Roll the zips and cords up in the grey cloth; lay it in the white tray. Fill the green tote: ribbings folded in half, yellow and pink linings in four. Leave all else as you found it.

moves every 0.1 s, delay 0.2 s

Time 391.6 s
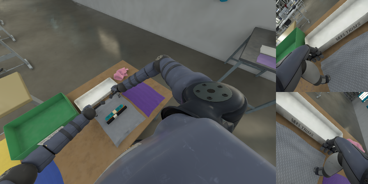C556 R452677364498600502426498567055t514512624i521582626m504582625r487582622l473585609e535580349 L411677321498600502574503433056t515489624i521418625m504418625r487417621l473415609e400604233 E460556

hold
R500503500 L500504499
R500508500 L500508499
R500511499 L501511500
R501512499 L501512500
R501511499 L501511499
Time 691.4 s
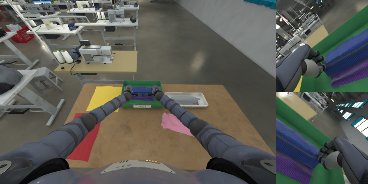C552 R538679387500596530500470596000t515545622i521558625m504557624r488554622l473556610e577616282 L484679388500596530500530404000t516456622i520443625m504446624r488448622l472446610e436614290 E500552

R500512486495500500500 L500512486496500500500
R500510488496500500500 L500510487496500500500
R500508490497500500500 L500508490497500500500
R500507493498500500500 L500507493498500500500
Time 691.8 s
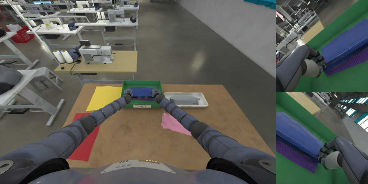C552 R538684381500597523500477597000t515545622i521558625m504557624r488554622l473556610e578617280 L484684381500597524500524403000t516456622i520443625m504446624r488448622l472446610e435615287 E500552

R501503497
R500501499499500500500 L500501499499500500500
hold
hold
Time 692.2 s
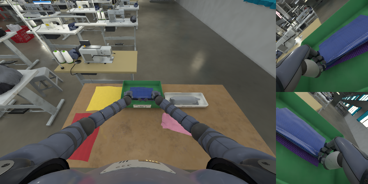C552 R538686378500598521500479598000t515545622i521558625m504557624r488554622l473556610e579618279 L484686379500598521500521402000t516456622i520443625m504446624r488448622l472446610e435616286 E500552

R500500498499500500500 L500500498498500500500
R500499496497500500500 L500499495497500500500
R500499496496500500500 L500499494497500500500
R500499496496500500500e505495504 L499500494496500500500
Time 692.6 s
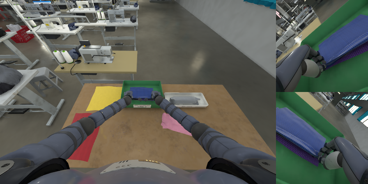C552 R538686377500598518500482598000t515545622i521558625m504557624r488554622l473556610e579618279 L484686378500598519500519402000t516456622i520443625m504446624r488448622l472446610e434616286 E500552

R501500496496500500500 L500500495496500500500
R501500496496500500500 L500499495496500500500
R500499496497500499500 L500499495497500500500
R500499496497499499500 L500499496497500500500
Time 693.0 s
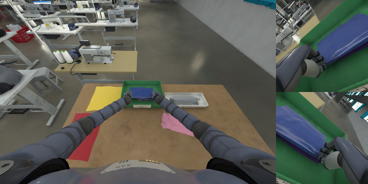C552 R538686375499599513500487599000t515545622i521558625m504557624r488554622l473556610e581616281 L484686375500599513500513401000t516456622i520443625m504446624r488448622l472446610e433616286 E500552

L500500497
Le497498502
hold
hold
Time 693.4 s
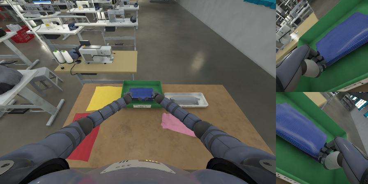C552 R538686374500599510499490599000t515545622i521558625m504557624r488554622l473556610e581616281 L484686374500599510500510401000t516456622i520443625m504446624r488448622l472446610e432615287 E500552

hold
R500497502 L500497502
R500493505501500500500 L500493505501500500500
R500488509502500500500 L500488510502500500500
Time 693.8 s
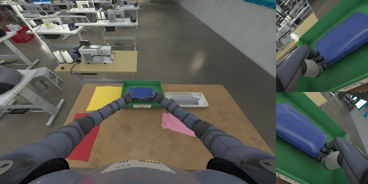C552 R538685375500599510499490599000t515545622i521558625m504557624r488554622l473556610e581616281 L484685374500599511500511401000t516456622i520443625m504446624r488448622l472446610e432615287 E500552

R500485511503500500500 L499485512503500500500
R500482513503500500500 L499482514503500500500
R500481514503500500500 L499481515503500500500
R500480514503500500500 L500480516503500500500
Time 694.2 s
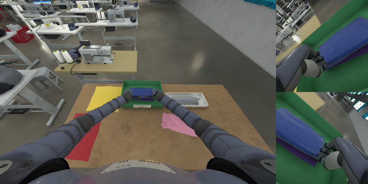C552 R538680379500599514499486599000t515545622i521558625m504557624r488554622l473556610e582614283 L484680379500599514500514401000t516456622i520443625m504446624r488448622l472446610e432613289 E500552

R500480514503500500500 L500480516503500500500
R500479516503501500500 L500479517503500500500
R500480516503501500500 L500480516503500500500
R500481516503500500500 L500480517503500500500
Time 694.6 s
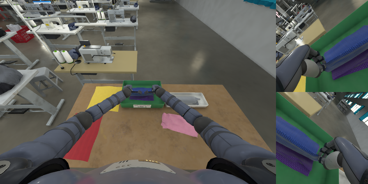C552 R538671386500598518500482598000t515545622i521558625m504557624r488554622l473556610e581612286 L484671386500598518500518402000t516456622i520443625m504446624r488448622l472446610e432610293 E500552

R500481517503500500500 L500481517503500500500e502489510
R500480516503500500500 L500480516503500500500e501489511
R500479515503500500500 L500480514503500500500
R500478513e502490510 L500478512
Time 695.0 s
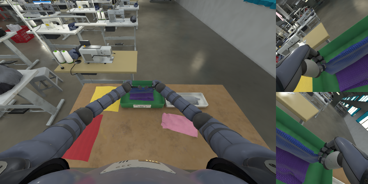C552 R538663393500597522500478597000t515545622i521558625m504557624r488554622l473556610e580609290 L484663393500597523500523403000t516456622i520443625m504446624r488448622l472446610e433606297 E500552

R500476511501500500500e504488510 L500476510
R501475508 L500474508
R500475505 L500475506
R500473504 L499474505
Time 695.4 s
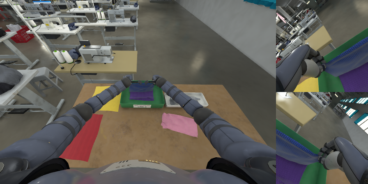C552 R538653398500597524500476597000t515545622i521558625m504557624r488554622l473556610e581604294 L484653398500597524500524403000t516456622i520443625m504446624r488448622l472446610e433602300 E500552

R500475501 L499475501
R500480492498500500500 L499479492498500500500
R500486482497500500500 L500486482497500500500
R500491476496500500500 L500491477496500500500
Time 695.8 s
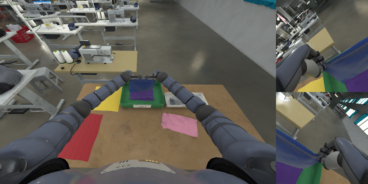C552 R538643397500597523500477597000t515545622i521558625m504557624r488554622l473556610e584602295 L484642398500597523500523403000t516456622i520443625m504446624r488448622l472446610e430600301 E500552

R501493475495500500500 L500494475495500500500e487501495
R500496475495500500500 L501496475495500500500
R500499475494500500500 L500499475494500500500
R500500476494500500500 L500500475494500500500
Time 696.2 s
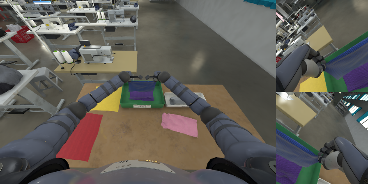C552 R538640386500599516500484599000t515545622i521558625m504557624r488554622l473556610e589603292 L484640386500599516500516401000t516456622i520443625m504446624r488448622l472446610e425601299 E500552

R501501477494500500500 L500500476494500500500
R500502479495500500500e509499495 L500501479495500500500
R500501483496500500500 L500502483496500500500
R500501487496500500500 L500502488496500500500
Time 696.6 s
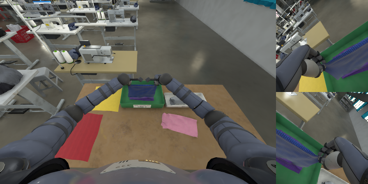C552 R538640376500600509500491600000t515545622i521558625m504557624r488554622l473556610e593604289 L484640376500600509500509400000t516455622i520443625m504446624r488448622l472446610e421603296 E500552

R500502491 L500502492497500500500
L500501496
R500500499499500500500 L500500498
hold
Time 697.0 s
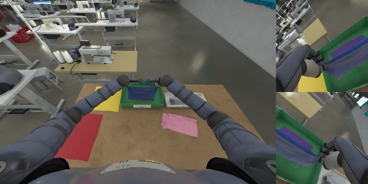C552 R538641373500600506500494600000t515545622i521558625m504557624r488554622l473556610e594604287 L484641373500600505500505400000t516455622i520443625m504446624r488448622l472446610e421604295 E500552

hold
R500500500
hold
L500500500
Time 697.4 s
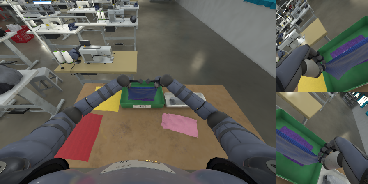C552 R538641373500600505500495600000t515545622i521558625m504557624r488554622l473556610e594603288 L484641373500600505500505400000t516455622i520443625m504446624r488448622l472446610e421604295 E500552

hold
L500499500
Re501504501 Le499502503
R500499499e502507502 Le498505504
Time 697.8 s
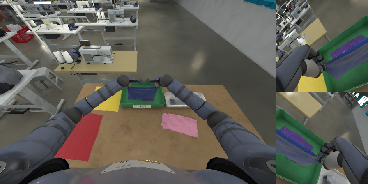C552 R538641373500600505500495600000t515545622i521558625m504557624r488554622l473556610e594603288 L484641373500600505500505400000t516455622i520443625m504446624r488448622l472446610e421604295 E500552

Re502509503 Le498508504
Re502509504 Le499509505
Re502511505 Le499511505
Re501513505 Le500512505
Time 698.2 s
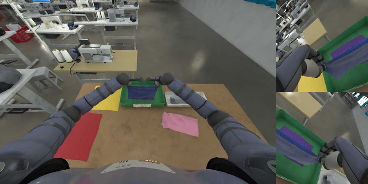C552 R538635372500600505500495600000t515545622i521558625m504557624r488554622l473556610e595602289 L484635373500600505500505400000t516455622i520443625m504446624r488448622l472446610e420602297 E500552

Re501513505 Le500513506
Re501513506 Le500513506
Re501514506 Le500513506
Re500514506 Le501513507
